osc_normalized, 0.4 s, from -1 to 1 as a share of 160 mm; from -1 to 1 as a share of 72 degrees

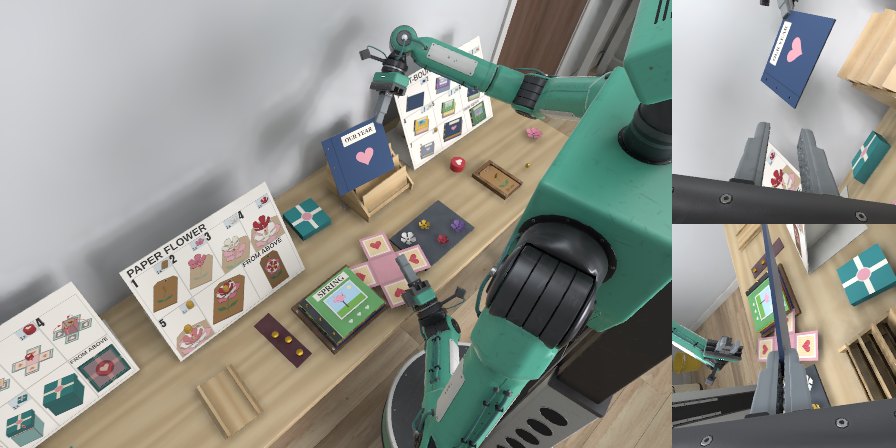R 618 -222 1149, -17 73 -67, 77 -32 -55, 3. L 371 11 969, 86 -35 38, 25 -36 -90, 26. Base. Camera 112 671 2068, 34 -48 -81, -80 -60 1

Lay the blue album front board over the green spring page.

[-0.213, 0.404, -0.263, 0.043, 0.202, -0.070, 1.00, -0.005, -0.019, 0.003, 0.016, -0.016, -0.001, 0.53, 0.000, 0.000, 0.000]
